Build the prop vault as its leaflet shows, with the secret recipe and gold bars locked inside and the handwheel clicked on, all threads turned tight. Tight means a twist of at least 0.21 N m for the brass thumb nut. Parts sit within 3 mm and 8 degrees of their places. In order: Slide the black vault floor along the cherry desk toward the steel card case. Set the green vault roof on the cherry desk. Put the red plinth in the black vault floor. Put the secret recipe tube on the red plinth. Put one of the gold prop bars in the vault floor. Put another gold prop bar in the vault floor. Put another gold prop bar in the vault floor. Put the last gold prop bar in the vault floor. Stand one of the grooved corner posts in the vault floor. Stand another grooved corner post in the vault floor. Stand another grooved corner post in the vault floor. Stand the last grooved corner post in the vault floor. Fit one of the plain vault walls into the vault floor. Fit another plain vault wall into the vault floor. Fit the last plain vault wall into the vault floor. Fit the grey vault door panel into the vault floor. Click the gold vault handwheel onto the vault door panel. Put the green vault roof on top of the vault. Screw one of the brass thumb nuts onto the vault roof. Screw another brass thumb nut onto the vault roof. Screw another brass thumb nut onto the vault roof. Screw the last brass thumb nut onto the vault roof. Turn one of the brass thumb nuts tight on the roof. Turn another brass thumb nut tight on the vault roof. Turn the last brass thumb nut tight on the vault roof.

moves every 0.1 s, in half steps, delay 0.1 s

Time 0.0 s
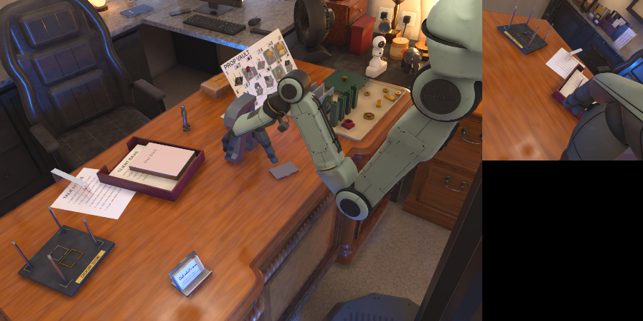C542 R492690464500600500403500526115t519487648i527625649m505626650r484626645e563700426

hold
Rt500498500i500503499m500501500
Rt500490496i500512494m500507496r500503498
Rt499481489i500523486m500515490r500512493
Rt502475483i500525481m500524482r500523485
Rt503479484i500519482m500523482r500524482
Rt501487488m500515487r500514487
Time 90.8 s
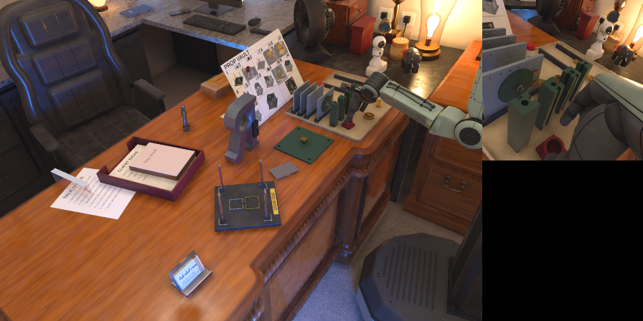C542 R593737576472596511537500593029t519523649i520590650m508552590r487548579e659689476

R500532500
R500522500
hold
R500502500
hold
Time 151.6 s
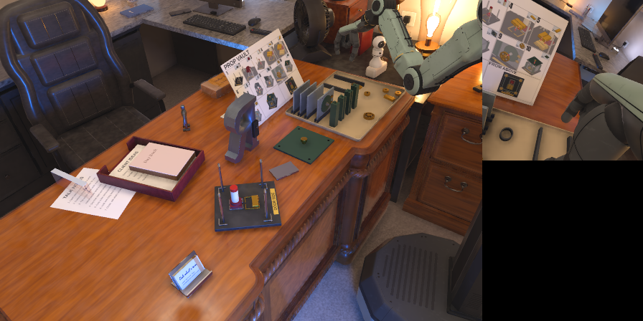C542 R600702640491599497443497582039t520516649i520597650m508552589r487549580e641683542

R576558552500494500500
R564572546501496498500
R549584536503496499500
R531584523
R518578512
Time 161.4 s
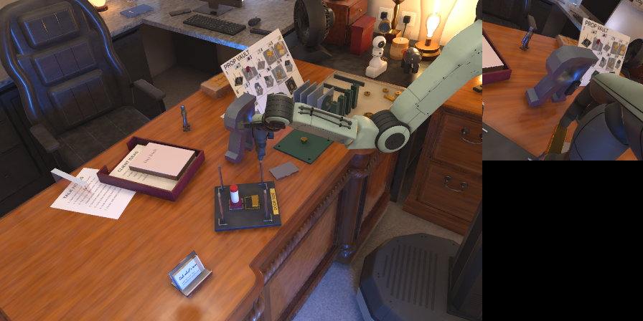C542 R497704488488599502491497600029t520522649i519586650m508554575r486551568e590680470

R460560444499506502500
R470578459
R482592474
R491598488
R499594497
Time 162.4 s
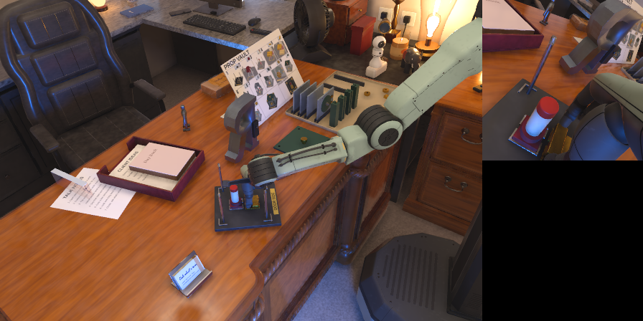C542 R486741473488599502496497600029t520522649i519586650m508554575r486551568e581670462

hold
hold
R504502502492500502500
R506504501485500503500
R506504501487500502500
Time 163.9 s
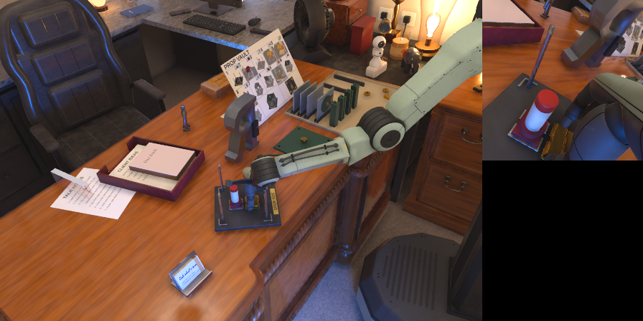C542 R487744473486599498496501600029t520521649i520585650m508554575r486551568e583673464

hold
Rt501509499i501493499
Rt500503500i500498500
Rt500499500i500501500
hold
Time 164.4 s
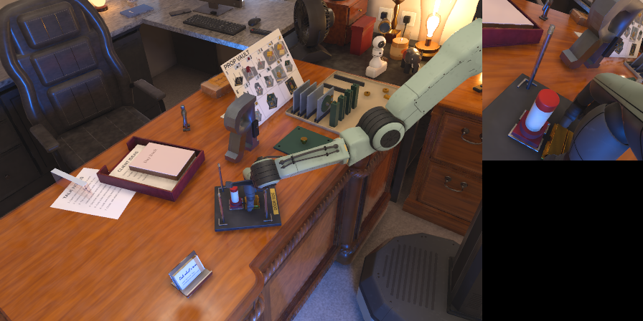C542 R487744473485599500497499600030t520521649i520585650m508554575r486551568e583672463

R501502498i500501500
R501502498t500500499i500502500
Rt500498500i500503500
Rt500495500i500507500m500499504r500499503
Rm500498508r500497507
Rm500498509r500497508
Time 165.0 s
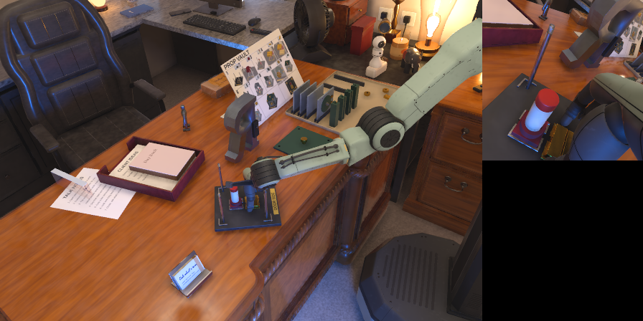C542 R487744473485599500497499600036t520517648i520591650m508553578r487551569e583672463

R500498500i500502500m500499508r500498508
R500486500m500500506r500500505
R500468500t499500500r500500503
R500448500t500503500m500501502r500500502
R500432500t500503500r500500501
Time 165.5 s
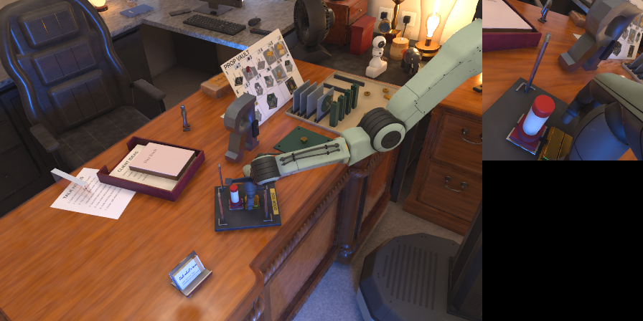C542 R487741473485599500497499600039t520514648i519594650m508552588r487548579e584673463

R500414500m500500501
R500402500
R502406505
R508418511502502501500
R517440523501504503500
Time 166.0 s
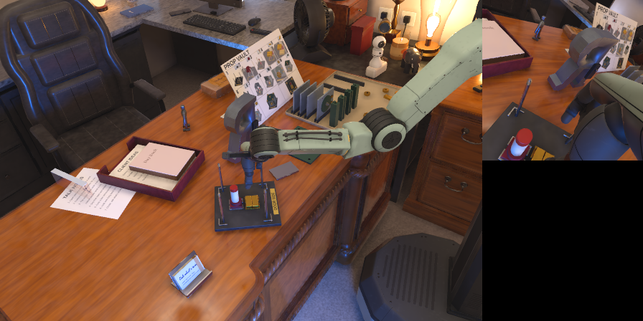C542 R488716474485599500497499600037t520517649i520594650m508552590r487548580e585674464

R527460538503506504500
R543480559503508506500
R555492575501512510500
R564500584503514511500
R564502587505514512500
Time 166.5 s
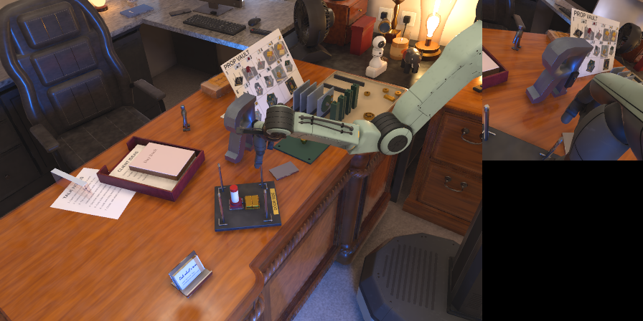C542 R499708488478597503505498600037t520517649i520594650m508552590r487548580e592682469

R565502585505514512500
R565502585505514512500
R565502585506514510500
R565502585506514510500
R566502588506514510500
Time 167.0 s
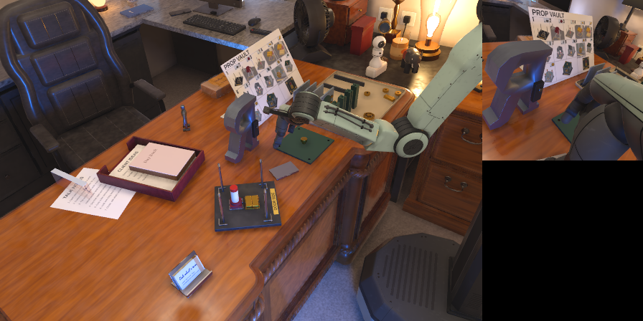C542 R517708512468594510517495598037t520517649i519594650m508552590r487548580e609693478

R566502588505516512500
R565502585505516512500
R564500584506514510500
R566500583507514508500
R568500580507516508500t500501500
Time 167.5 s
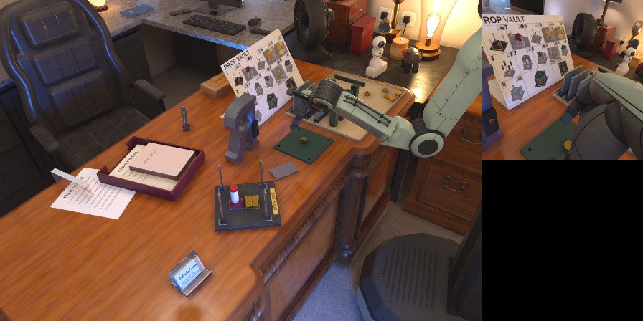C542 R535708536460590519531494595037t520517649i520594650m508552590r487548580e626700484

R569502578505516507500t500503500i500497500
R572502577504514505500t500501500i500499500
R575500577504514502500t500502500i500498500
R576500575504516502500t500506500i500495500m500500498r500500498
R576500573502516501500t500501500i500499500m499500500r500500501
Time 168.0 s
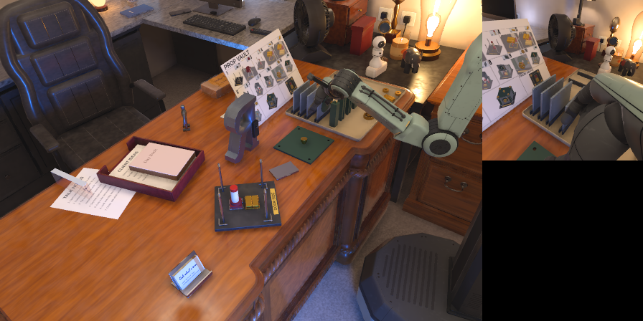C542 R555707557458587527543493590034t519519648i520592650m508552590r487548579e639703487

R578500570500516500500t500504500i500496500m500500499r500500499
R581498569499516497500t500499500i500501500m500500501r500500501
R583500565500514496500t500501500i500499500
R584500563498514495500i500501500
R585500562496516495500t500501500i500499500
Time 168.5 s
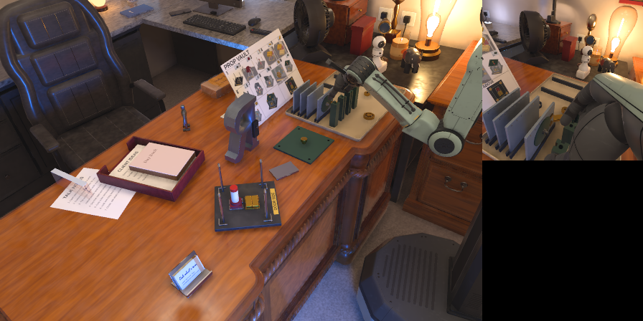C542 R578707576463587531555493583029t519522649i520590650m508552589r487548579e646703487

R585498562494516494500t500502500i500498500
R586498560495514493500t500506499i500494499m500500497r500500498
R588498561493514492500t500502500i500498500m500500501r500500501
R588498561493516492500t500501500i500499500m500500501r500500501
R588498561492516493500t500504500i500496500m500500499r500500499
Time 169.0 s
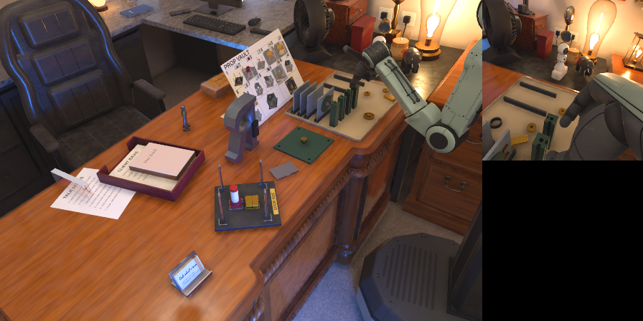C542 R602707592472591530565496576024t519526648i520587649m508552589r487548579e647703491

R589500559492514493500t500501500i500499500m500501500r500501500
R589500559492514493500r500501500
R588498561492516493500t500504500i500497500m499500500r500500499
R588498561492516493500t500502500i500498500m500500501r500499500
R586498560492514493500t500501500i499500500m500500501
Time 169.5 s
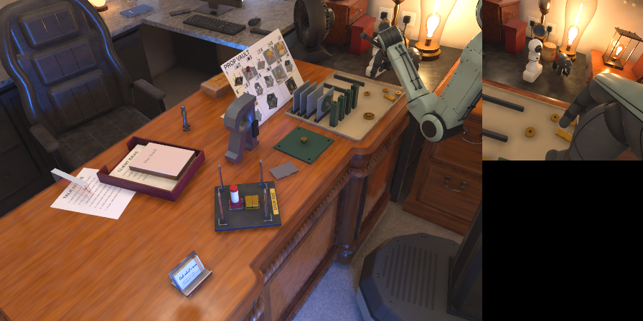C542 R625707607479594526574498567022t520528648i520585650m508553589r487549579e646702502

R580502554492514493500t500504499i500496499m500500499r500500499
R571508550494512494500t500502500i500498500m500500501r500500501
R554524538496510495500i500497501
R536542526496508498500t500499501i500502501r500500501
R517564514t500504499i500496499m500500499r500500499
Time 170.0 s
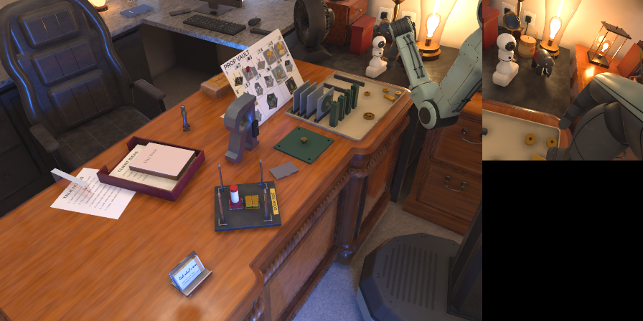C542 R647711621485597521581500558016t520531648i520582650m508552589r487548580e648699514

R506582506t500499500i500498500m500501500r500501500
R502588501t500503499i500495499m500500499r500500499
R500582500t500505499i501493499m500500497r500500497
R498560499t500499501i500499500m500500501r500500501
R498540499t500501500i500498500m499500500r500501500
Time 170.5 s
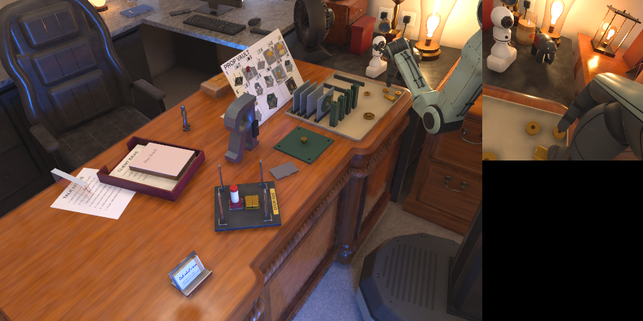C542 R649732622486597520582500557009t520535647i521576649m508552587r487548577e650700508

R498520499t499496501i499505501m500500502r500500502
Rm500500501
R498500499
Rt500499500
R498504499
R497516496
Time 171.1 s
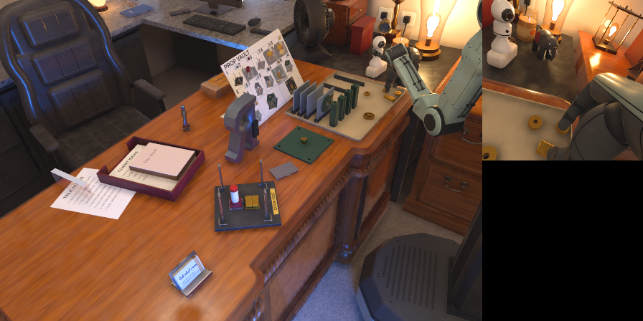C542 R648736622486597521582500557015t519532648i520580650m508552589r487548579e650701507

R497530494
R498540492
R500544496
R501536498
R500526500
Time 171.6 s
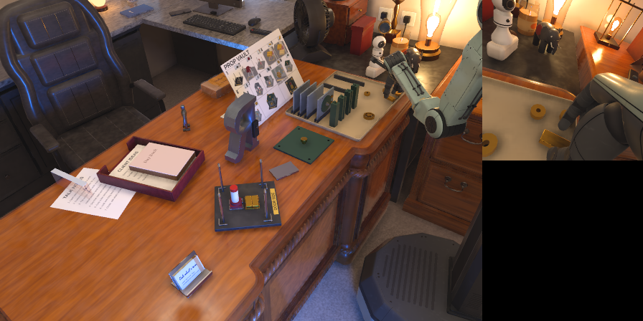C542 R648743621486597520582500557015t519532648i520581650m508552589r487548579e650701504

hold
hold
R500506500t500502500i500497500
R500506500498500499500t500504500i500495500
hold
Ri501494500
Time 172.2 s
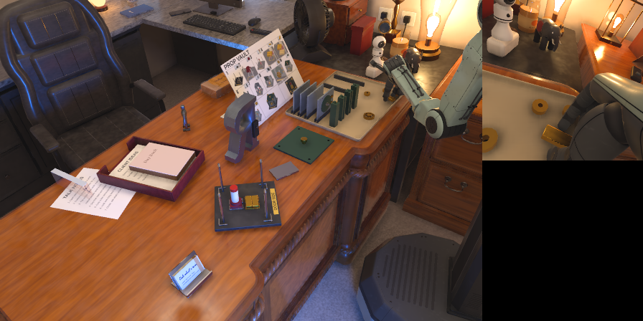C542 R648747621486597520582500557014t519532648i520579650m508552589r487548579e650701504

Rt500505500i501494500
Ri500499500
Rt500505500
R498506499t500506500
Rt500506500
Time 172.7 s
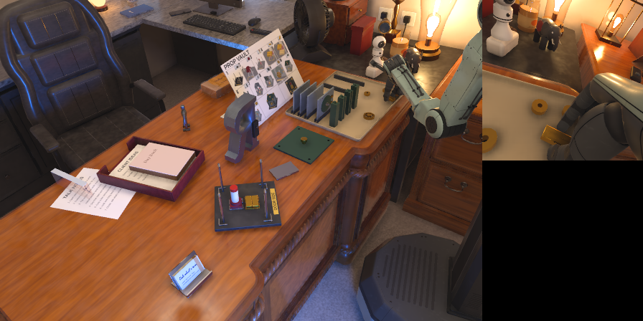C542 R648747621486597520582500557010t519534649i521576651m508552589r487548579e650701504

Rt500507500
Rt500508499
Rt500509499
Rt500510499
hold
Rt500511498
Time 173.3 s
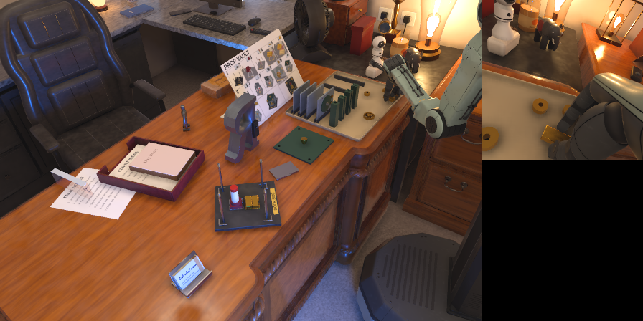C542 R647747620485597520582501557007t519538650i521577651m508552589r487548579e650701504

Rt500509498i500497499
Rt501511497i501493499m500500499r500500499
Rt501515495i501490497m500500496r500500497
Rt502517495i502489497r500500496
Rm500500496
Rm500500496r500500497
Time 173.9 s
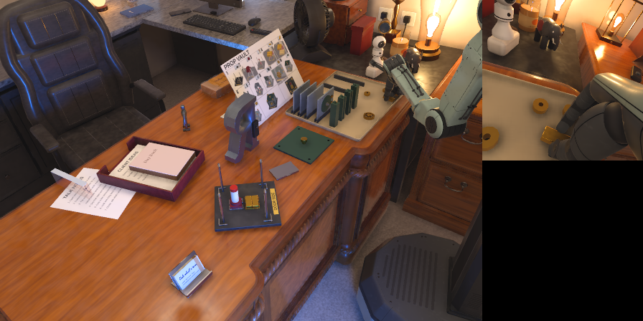C542 R647747620485597520582501557004t519540650i521574650m508552586r487548577e650701504

Rm500500496r500500497
Rm500500496r500500497
Rm500500496r500501497
Rm500500496r500501497
R497508501
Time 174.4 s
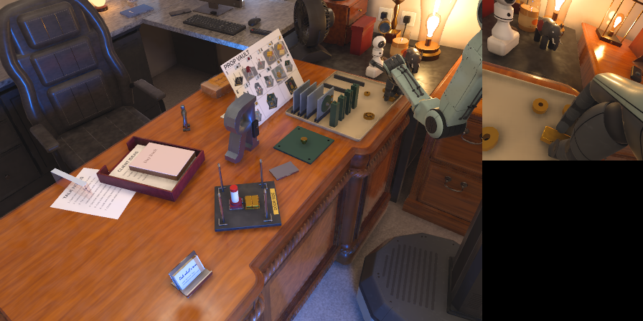C542 R648747620485597520582501557004t519540650i521574650m508553580r487549572e650701504

R487508502m500501497r500501497
R479506505
R473506504501500498500
R471506503t505512497r500502499
R476506503
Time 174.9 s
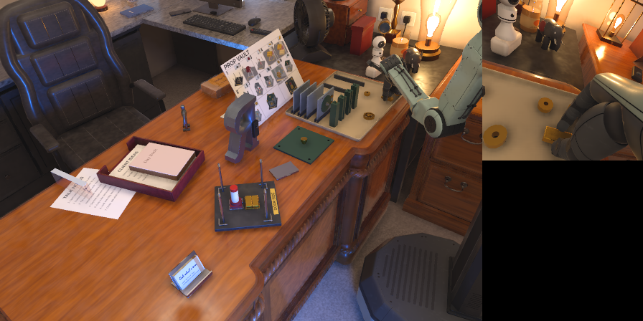C542 R644747621486597520582500557002t516544649i521577651m508554576r487550568e649701505

R481506501
hold
Rt505510497
hold
hold
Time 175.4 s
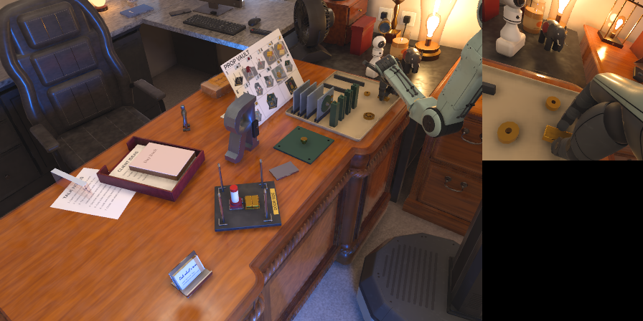C542 R641747621486597520582499557002t517545649i521578651m508554576r487552568e648701506

Rt503505499i501493499
Rt499500500i500500501
Rt500499500i500501500
hold
Rt500498500i500500499
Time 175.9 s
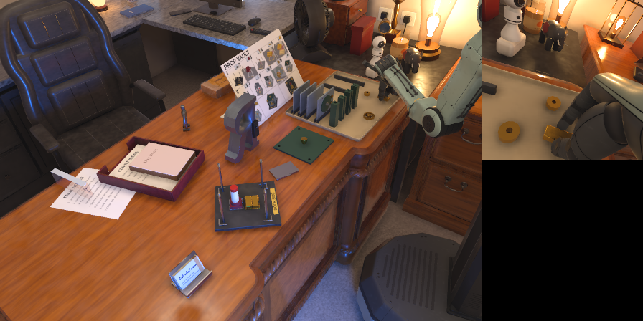C542 R641747621486597521582499557003t517544649i521579652m508554576r487552568e648701506

Rt500497500i500500499
R500504500t500493500i499504499m500500501r500500501
Rt502485500i499506499m500499506r500498505
Rt503484500i499504499m500500507r500499506
Rt503484501i499500500m500500507r500499506
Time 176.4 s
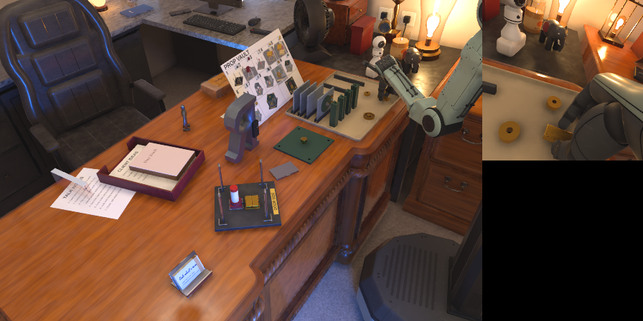C542 R641747621486597520582500557008t517541648i520584650m508553578r487552569e648701506

R498496499t502493501i500499500m499500509r500498508
R498484499t500500501i500496500
R500476500t500505500i501495500
R500476500498498499500t499504500m500500501
R502480501496496495500t500504499
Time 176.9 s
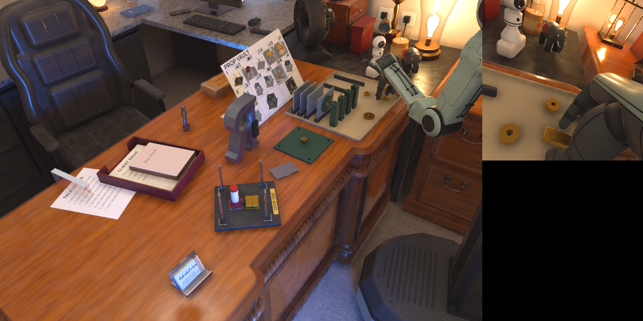C542 R641744621486597520582500557018t520530649i520583650m508552590r487549580e648701506

R503486504492494493500t499500500
R503492504490494493500t500501500i500498500
Rt500504499i500494499m500500498r500500498
Rt500500501i500499500m501500500r500499500
Rt500499500m500500501r500500501
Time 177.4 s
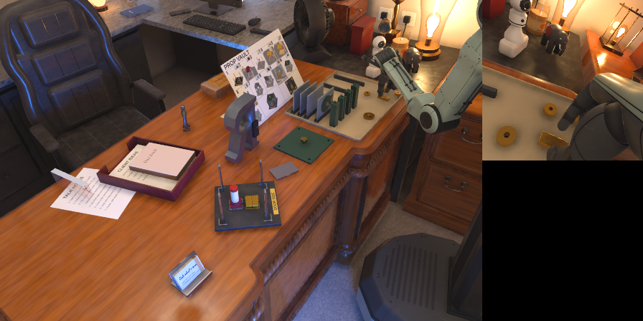C542 R641741622490598514580499561013t520533648i521578650m508552589r487549579e647700510

Rm500500501r500500501
Rt500498500i499504501
Rt500489502i499512502
Rt500477503i498530502
Rt500464500i499530500
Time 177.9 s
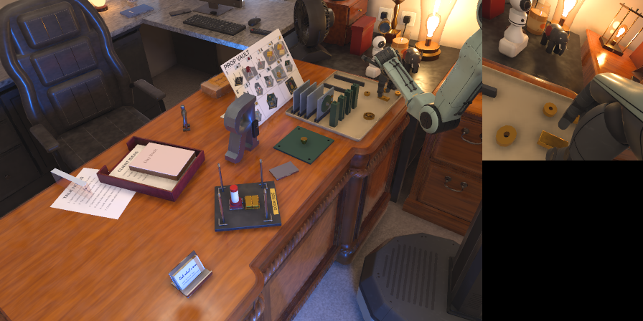C542 R641741622490598514580499560023t519527650i520587652m508552590r487548580e647700509

Rt500469498i500528497
Ri501519496
Rt500488497
hold
hold
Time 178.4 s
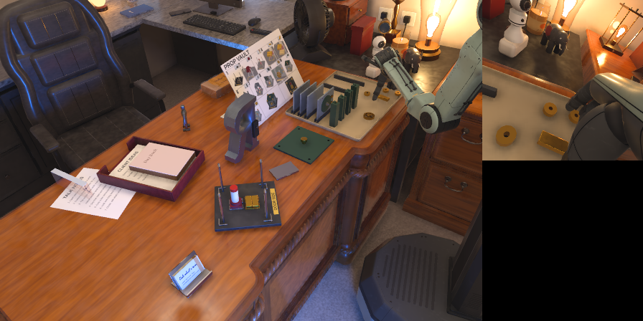C542 R641741622490598514580499560079t519490648i520624649m508552589r487548580e647700509

Rt500498500
hold
hold
Rt500504501i500497501
R500498500498498499500t500505501i500495501
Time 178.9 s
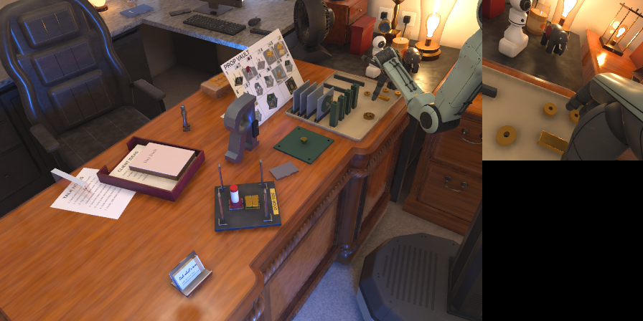C542 R641741622490598514580499560082t519487647i520624649m508552589r487548580e647700509

Ri500496501
R500498500498498499500t500503501i500498501
R500498500496498498500t500503501i500497501
R502496501t500507502i500493502m500500498r500500498
R502498501498500499500t500503500i500497500m499500500r499500500
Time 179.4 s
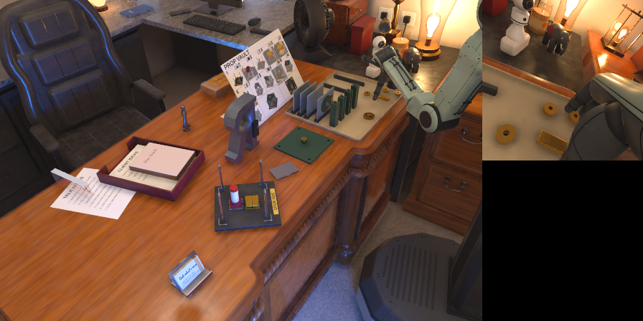C542 R641741621491599512579500562073t519493649i520618650m508552589r487548580e647700510

R500498500498500499500t500502499i500498499m500500501r500500501
R500498500497498496500t500500499m500500501r500500501
Rt500502499i500498499
R500498500498498499500t500504500i500495500
R500498500498498499500t500504500i500494500
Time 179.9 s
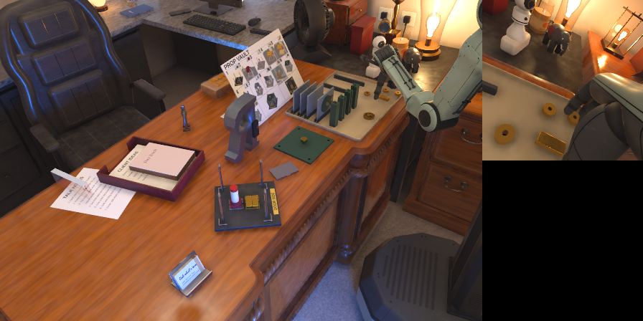C542 R642740621493599510578499563066t520498649i520613650m508552590r486548580e647699511

R502498501496498498500t500505500i500495500
Rt500505500i500495500
R500498500499500497500t500504500
R500498500499498497500t500504500i500496500
R499498502498498499500t500504500i500496500
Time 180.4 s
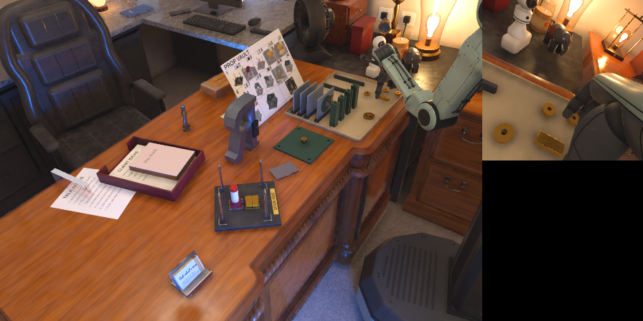C542 R642740621494600508577499564055t520505649i520606650m508552590r486548580e647699512

R502498501496498498500t500504500i499495498
R502498501t500504500i499496496
R500498500498500499500t500504498i500496494
R500498500498498499500t500504496i500497494
R500498500497498496500t500505493i501496493
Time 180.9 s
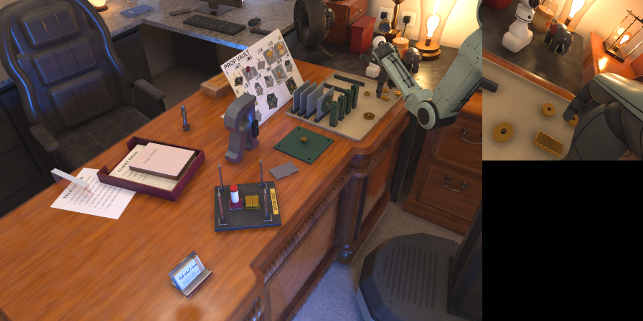C542 R642739622495600506576500565045t520511648i520598645m508552590r486548580e646698513

Rt500504493i501497494
R500500500498498499500t500503494i501496493
R502500501498498499500t501505491i501497494
R502500501498498499500t500503497i500499500
R500500500496498498500t500505498i500497500m500500497r500500498
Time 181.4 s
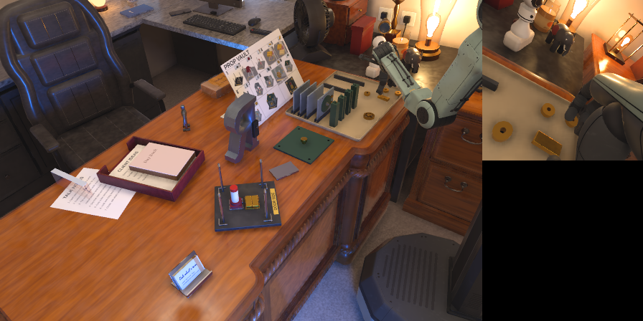C542 R642739622497600504575500566035t520517638i521592635m508552590r486548580e646698514

Rt501501497i501498496m500500501r501500500
R500502500499500497500t501503492i501497494m500500501r500500501
R502502501499498497500t502504493i501498496r500500501
R500502500496498498500i501497499
R500504500t501503499i501495500
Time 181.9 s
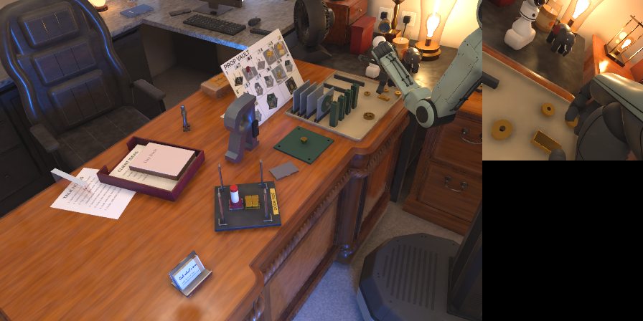C542 R643740622499600502574500567027t522524629i522588630m508552590r487548580e646698515

R500506500499498497500i500495500
R500508500t500502500i500496500
R500506500t500504500
Rt500501500
Rt500502499i500497499m500500499r500500499
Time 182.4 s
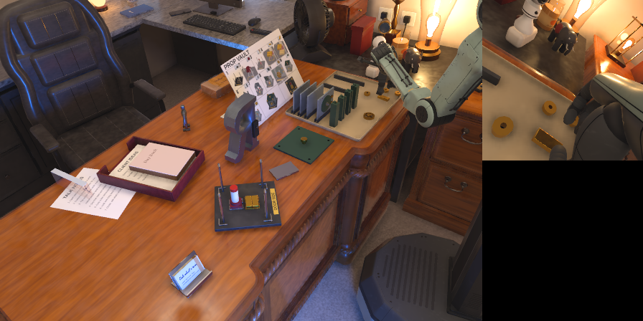C542 R643741622500600501573499568020t522528629i523582630m508552590r487548580e646698515

Rt499500500i500499500m500500499r500500499
R500502500t500499500m500501500r500500501
R500514500499502502500t500502500i500499500m500500499r500500499
R500530500497504501500i500501500m500500501r500500501
R499538502
R500542500500502500500m500500501
R500534500
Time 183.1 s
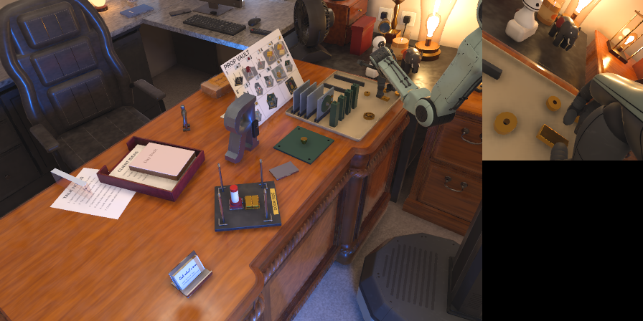C542 R643747622500600499575500567017t522530628i523582630m508552590r487548580e645697516

R501524498
R500512500
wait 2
Rt500501501i500499501
R498500499t500504501i500496501
Rt500505500
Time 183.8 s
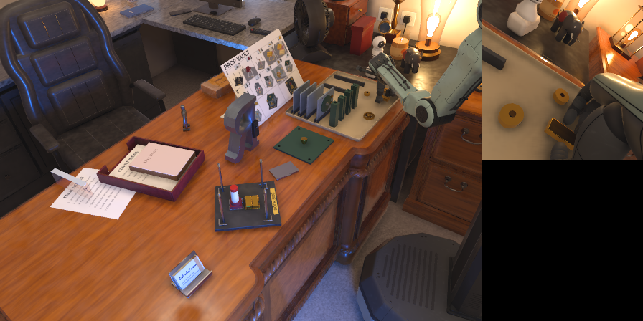C542 R643752622500600500575500566017t522531628i523582630m508552590r487548580e646698516

R498502499i501495500
Ri501495500
Rt500501500i501495500
Rt500502500i500495500
Rt500502500i500495500
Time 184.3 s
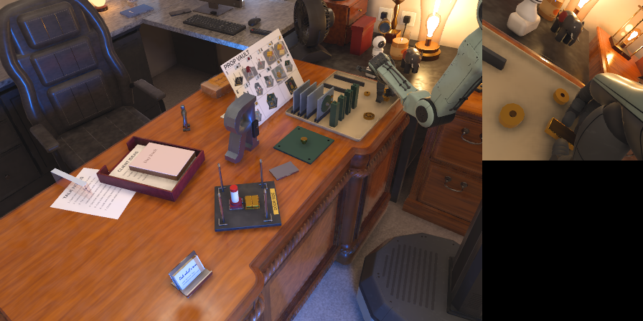C542 R643752622500600500575500566009t522536629i524575631m508552590r487548580e645698516

Rt500503500i500495500
Rt500500499i500499499r500500499
Rt500502498i500497498m500500497r500500497
Rt501504497i501495497m500499496r500500496
hold
Rt501505499m500500496r500500496
